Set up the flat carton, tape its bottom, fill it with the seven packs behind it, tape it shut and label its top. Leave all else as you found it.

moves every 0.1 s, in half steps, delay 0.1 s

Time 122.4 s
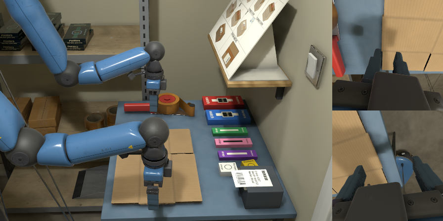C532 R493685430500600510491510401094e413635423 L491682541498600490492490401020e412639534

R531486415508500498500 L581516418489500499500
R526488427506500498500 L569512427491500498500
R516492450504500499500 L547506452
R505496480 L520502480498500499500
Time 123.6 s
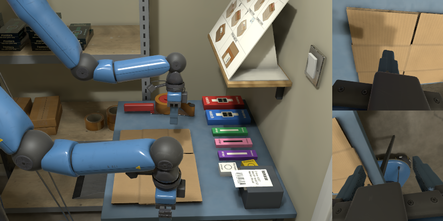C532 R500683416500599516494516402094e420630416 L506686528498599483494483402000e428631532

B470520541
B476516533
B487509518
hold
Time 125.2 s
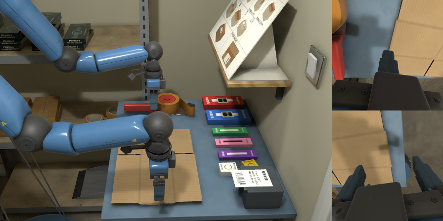C532 R494683441499599516505516401094e415631432 L488687553501599483505483402000e409631549

R500546500e500542500 L500544500e500542500
R501548498e500542500 L501546498e500542500
R501540498e500540500 L501538498e500540500
R500522500e500532500 L500522500e500532500
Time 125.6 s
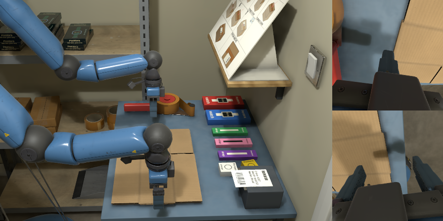C532 R494693441499599516505516401094e415640433 L487697553500599483505483402000e408640549

hold
hold
hold
hold
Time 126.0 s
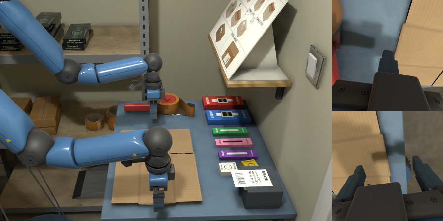C532 R494695441499599516505516401094e415644432 L488699553501599483505483402000e408644549

hold
R501508498 L505508496
R503514495500502500500 L511514493500502500500
R503510495 L509510495
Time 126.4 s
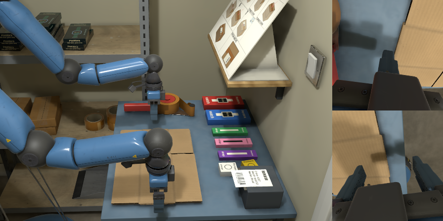C532 R494696441499599516505516401094e415643432 L488700552500599483505483402000e409643549

hold
R500500500
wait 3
L499500502
R499498502
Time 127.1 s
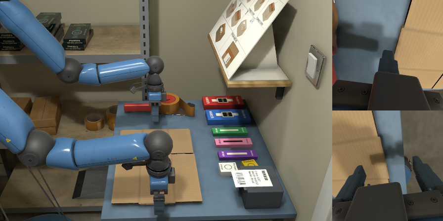C532 R494697440499599516504516401094e415643432 L489701552501599483504483402000e410643549

hold
hold
hold
R500504500 L499512498511500501500
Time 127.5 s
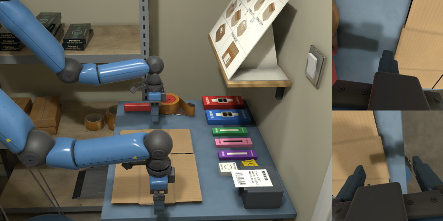C532 R494697441499599516504516401094e415643432 L489701552501599483504483402000e410643549

R499506502 L500526494521500501500
R499508502 L500528492521500501500
R501508502 L500524492516500500500
R501508502 L500516492510500499500
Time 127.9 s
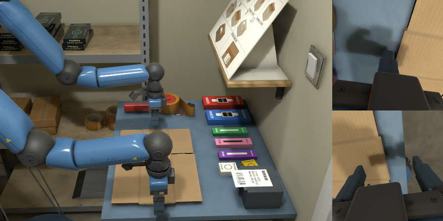C532 R494698441499599516504516401094e415644432 L489706551500600496504496400000e410643546

R499508502 L499508490506500500500
R499508502 L501502479
R499510502 L502500468
R501510502 L500498463
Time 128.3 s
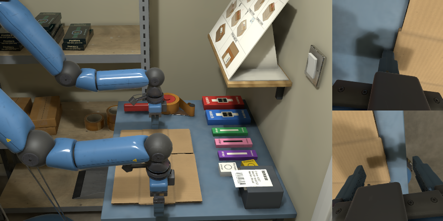C532 R494700442499599516504516401094e415644433 L489708548500600500504500400000e410643543

R501508502 L500498461
R499506502 L500500463
R499506502 L501500466496500499500
R499506502 L502498483481500499500
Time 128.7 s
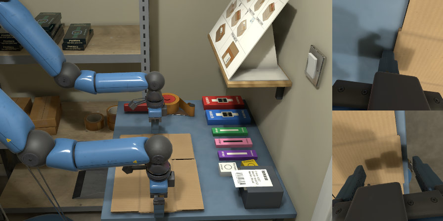C532 R494702442499599516504516401094e415644433 L489708539500600500504500400000e410643540

R501504502 L500498500466500499500
R501504502 L500502506475500499500
R501504502 L499508502
L499506498498500501500
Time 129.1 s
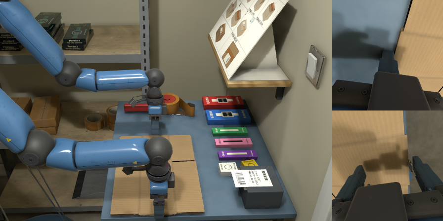C532 R494703443499599516504516401094e415644433 L490708539501599483504483402000e410643543

hold
R500502500
hold
hold
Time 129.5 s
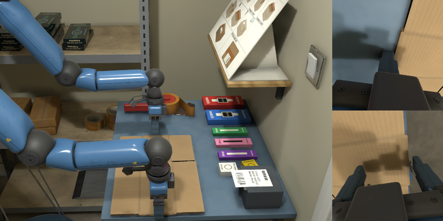C532 R494704443499599516504516401094e415644433 L490708539501598483504483402000e410643544

hold
R501502504 L499502496
R502502508 L500500494
R501502512
R500498516
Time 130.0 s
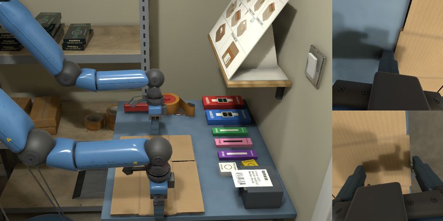C532 R494704444499599516504516401094e415643433 L490708538500598483504483402000e410643543

R499486519
R499474521500500500500
R498470523
R499466525
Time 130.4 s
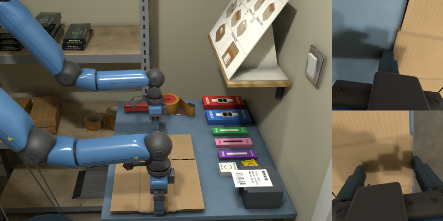C532 R494702446499599514504514401094e415643435 L490708538500599483504483401000e410643543

R500464523
R499462519
R498460517 L499502490
R500460515
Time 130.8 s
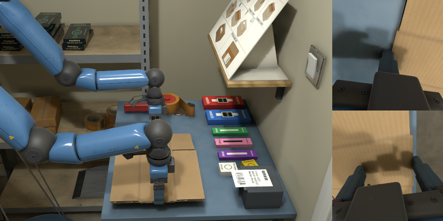C532 R494694449499599513504513401094e415643436 L490708539500599484504484401000e410643544

R499474511504500499500 L500502492
hold
R500500506
hold
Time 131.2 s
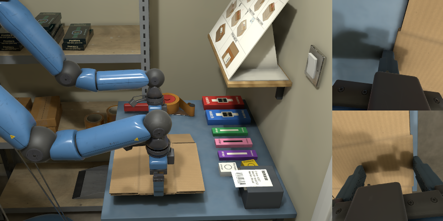C532 R494688450500599514504514401094e415643436 L490708539500599484504484401000e410643544

R500498508504500499500 L500502494496500499500
R499484513505500495500 L500500494489500499500
R498468521504500491500 L500500494479500499500
R499456534503502487500 L500496492471500500500
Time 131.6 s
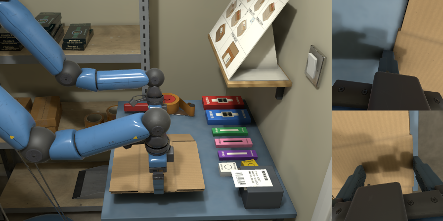C532 R494685451502599515504514401094e415643436 L490708539501598479504479402000e410643544

R499448542504502482500 L499494490465500499500
R497448549504502482500 L501492489460500498500
R496452555504502482500 L501492489460500496500
R496456561504502484500 L499494490460500496500
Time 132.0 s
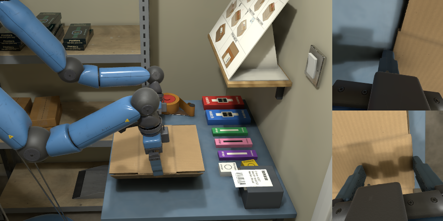C532 R494674459515598514504514401094e412645439 L490707538502589454504454411000e411642549

R495462566505502486500 L500494492460500498500
R496470568504500491500 L501496496468500498500
R496476569 L502496499479500499500
R497484573504500501500 L501498502484500500500
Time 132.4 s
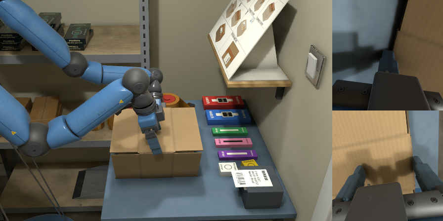C532 R493665473524596514504514401094e410645444 L489706537503575433503433425000e414639555

R497490573 L499498502485500500500
R498496569 L499498504489500499500
R496500563 L502498506491500498500
R497506559 L502498506
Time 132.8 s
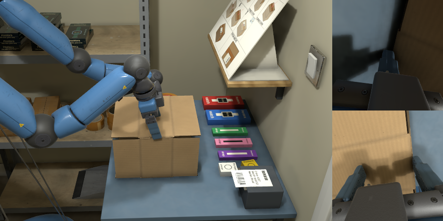C532 R493663488523596515504515401094e413642451 L489706538503568427503427432000e417636558

R496510555 L501498504
R497510544 L499500502
R499510534 L499500502
R499508519
